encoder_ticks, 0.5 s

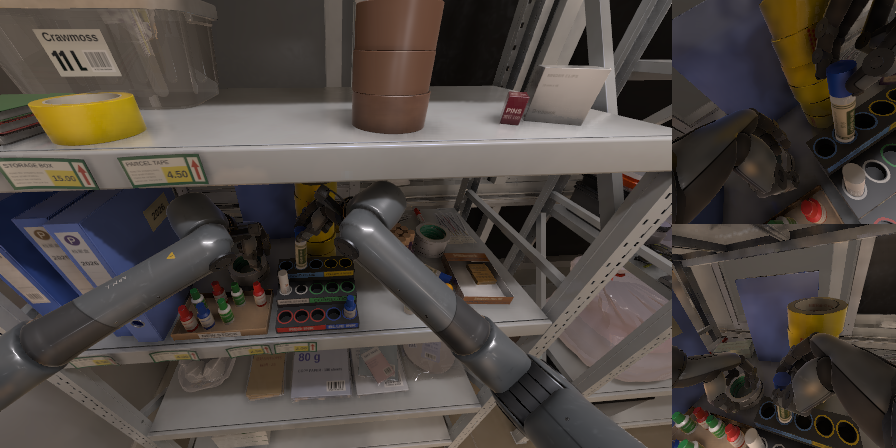R joints 44 19 -35 109 34 -71 71, 588 107 1188, -4 67 -74, 99 10 4, 20, tips 17 30 123, 25 67 124, 6 66 124, -14 43 56. L joints 29 62 -27 122 47 -74 57, 585 214 1105, 1 -17 -98, -100 -4 0, 35, tips 17 -21 123, 26 -72 124, 6 -73 124, -13 -40 67. Torso joints 763. Base. Camera 138 5 1535, 81 4 -58, 5 -100 0
2547,2264,1647,3291,2437,1242,2860,20,17,30,123,25,67,124,6,66,124,-14,43,56,2373,2754,1736,3433,2584,1206,2694,35,17,-21,123,26,-72,124,6,-73,124,-13,-40,67,763,0,0,2048

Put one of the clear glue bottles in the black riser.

2564,2260,1630,3279,2427,1224,2863,5,19,45,119,25,60,123,6,60,122,-13,42,57,2373,2754,1736,3434,2584,1206,2694,35,17,-21,123,26,-72,124,6,-72,124,-13,-40,67,763,0,0,2048
